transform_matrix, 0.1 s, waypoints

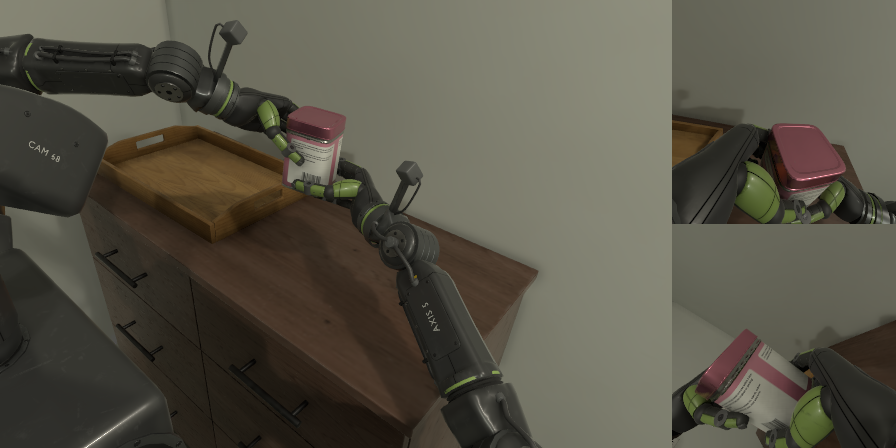R 506 96 1011, -33 94 9, 94 33 -3, 68, tips 10 6 124, 20 88 125, 5 88 125, -11 49 117, -26 53 107. L 502 101 1050, 21 -73 -65, -95 -31 4, 67, tips 16 -9 124, 20 -92 126, 3 -92 125, -13 -91 122, -27 -86 109. Camera 4 -365 1338, 66 53 -53, 65 -76 5
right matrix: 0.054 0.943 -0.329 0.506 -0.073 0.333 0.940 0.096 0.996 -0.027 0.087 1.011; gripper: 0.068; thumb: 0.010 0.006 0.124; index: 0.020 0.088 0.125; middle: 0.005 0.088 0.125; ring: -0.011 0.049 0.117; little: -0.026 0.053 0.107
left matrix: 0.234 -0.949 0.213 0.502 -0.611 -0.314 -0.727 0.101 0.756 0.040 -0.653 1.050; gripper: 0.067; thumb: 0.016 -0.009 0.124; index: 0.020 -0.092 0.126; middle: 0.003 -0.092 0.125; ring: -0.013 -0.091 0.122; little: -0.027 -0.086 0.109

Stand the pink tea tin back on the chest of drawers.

right matrix: 0.049 0.944 -0.325 0.506 -0.072 0.328 0.942 0.096 0.996 -0.023 0.084 1.010; gripper: 0.053; thumb: 0.014 0.025 0.123; index: 0.020 0.082 0.125; middle: 0.004 0.088 0.125; ring: -0.012 0.058 0.119; little: -0.028 0.063 0.110
left matrix: 0.235 -0.948 0.216 0.502 -0.611 -0.317 -0.726 0.101 0.756 0.039 -0.653 1.050; gripper: 0.054; thumb: 0.018 -0.048 0.115; index: 0.020 -0.074 0.126; middle: 0.004 -0.075 0.124; ring: -0.013 -0.086 0.122
